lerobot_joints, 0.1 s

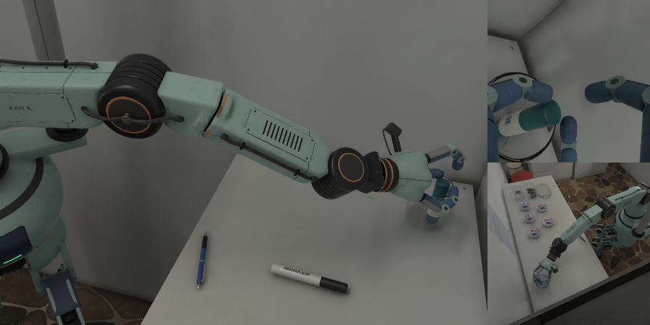R joints -54 72 41 110 24 -63, 403 809 120, 17 95 -25, 91 -5 40, 36, tips 0 -26 133, 22 13 133, -23 13 132. Torso joints 182. Camera 855 135 671, -72 37 -59, 46 89 0
{"j1.pos": -54.3, "j2.pos": 71.9, "j3.pos": 40.6, "j4.pos": 110.2, "j5.pos": 24.2, "j6.pos": -62.8, "grip.pos": 25, "thumb_x.pos": 0.0, "thumb_y.pos": -25.7, "thumb_z.pos": 132.5, "index_x.pos": 22.2, "index_y.pos": 13.2, "index_z.pos": 132.8, "middle_x.pos": -22.8, "middle_y.pos": 12.9, "middle_z.pos": 132.3, "t1.pos": 181.8}

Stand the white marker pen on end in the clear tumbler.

{"j1.pos": -54.3, "j2.pos": 69.8, "j3.pos": 43.7, "j4.pos": 112.4, "j5.pos": 24.6, "j6.pos": -65.2, "grip.pos": 27, "thumb_x.pos": 0.0, "thumb_y.pos": -27.7, "thumb_z.pos": 132.5, "index_x.pos": 24.2, "index_y.pos": 14.2, "index_z.pos": 132.9, "middle_x.pos": -23.8, "middle_y.pos": 13.9, "middle_z.pos": 132.3, "t1.pos": 181.8}
